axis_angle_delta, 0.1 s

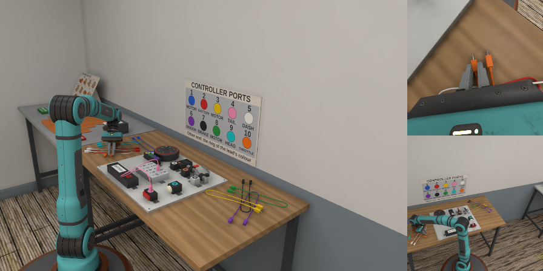R 450 282 16, -36 -35 -87, -69 72 0, 12. Base. Camera -463 -1189 725, 72 61 -33, 66 -75 3

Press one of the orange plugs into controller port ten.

position: -0.2 0.0 1.9; rotation: 0.69 -0.72 -0.01 0.5; gripper: 0.0
base: 0.0 0.0 0.0
